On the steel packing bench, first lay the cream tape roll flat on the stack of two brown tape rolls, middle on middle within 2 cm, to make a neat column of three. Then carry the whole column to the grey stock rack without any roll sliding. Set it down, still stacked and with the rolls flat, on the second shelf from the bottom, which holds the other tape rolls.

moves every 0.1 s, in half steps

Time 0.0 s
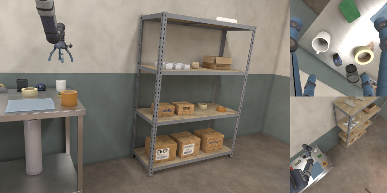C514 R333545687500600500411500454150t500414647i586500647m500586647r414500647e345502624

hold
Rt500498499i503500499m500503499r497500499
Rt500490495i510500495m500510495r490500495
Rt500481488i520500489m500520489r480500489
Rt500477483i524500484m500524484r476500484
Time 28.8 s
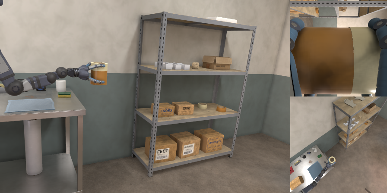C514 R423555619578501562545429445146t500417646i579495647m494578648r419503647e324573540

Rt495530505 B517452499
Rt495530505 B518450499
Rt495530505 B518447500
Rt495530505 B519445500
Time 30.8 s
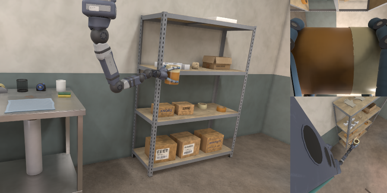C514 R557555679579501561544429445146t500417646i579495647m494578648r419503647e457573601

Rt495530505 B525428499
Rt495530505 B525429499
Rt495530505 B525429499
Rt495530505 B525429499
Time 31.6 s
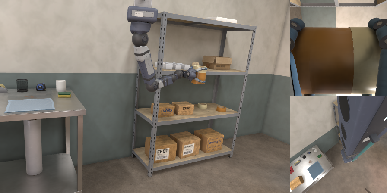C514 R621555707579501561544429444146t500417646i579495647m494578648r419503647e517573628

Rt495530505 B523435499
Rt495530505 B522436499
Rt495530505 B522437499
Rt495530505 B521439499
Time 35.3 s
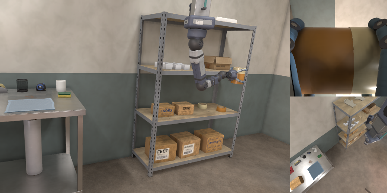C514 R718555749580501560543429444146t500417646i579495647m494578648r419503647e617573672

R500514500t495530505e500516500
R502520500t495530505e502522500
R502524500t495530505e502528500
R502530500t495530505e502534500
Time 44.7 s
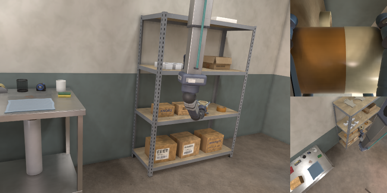C514 R670660828529500596568429480150t500407643i590497645m496589645r409502644e623649709

Rt500492495i512504493m505512493r490498493
Rt500497497i505502496m503505496r495500496
Rt500501500i500500499r499501499
Rt500501500
hold
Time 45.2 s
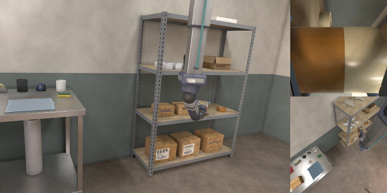C514 R670660828529500596568429480150t500401638i599500638m500599638r400500638e623649709

R500500500
hold
hold
R498500500
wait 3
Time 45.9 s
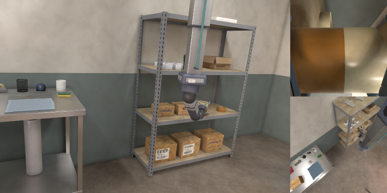C514 R670660828529500596568429480150t500400638i599500638m500599638r400500638e623649709

R501498484
R501498466
R500498446
R499494434
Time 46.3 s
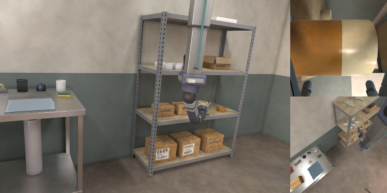C514 R670659819529500596568429480150t500400638i599500638m500599638r400500638e621656702

R500492422500500500500
R499490414
R499490414
R498488420
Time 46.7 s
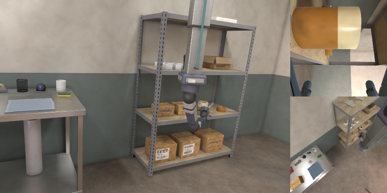C514 R669657801529501596568429480150t500400638i599500638m500599638r400500638e617667687

R500488428
R499490436
R500492444
R500492454
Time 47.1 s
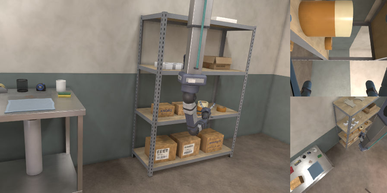C514 R669655787529501596568429480150t500400638i599500638m500599638r400500638e615672677

R500496476
R500498494
hold
hold
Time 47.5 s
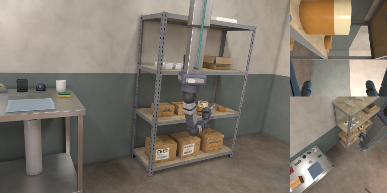C514 R669655785529500596568429480150t500400638i599500638m500599638r400500638e614673675

hold
hold
hold
hold
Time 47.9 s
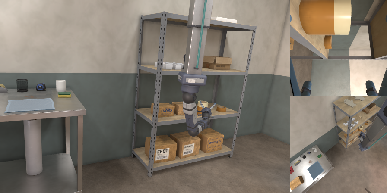C514 R669655785529500596568429480150t500400638i599500638m500599638r400500638e614673675

hold
hold
hold
hold
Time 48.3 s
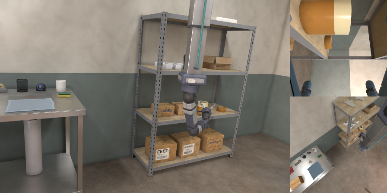C514 R669655785529500596568429480150t500400638i599500638m500599638r400500638e614673675

done
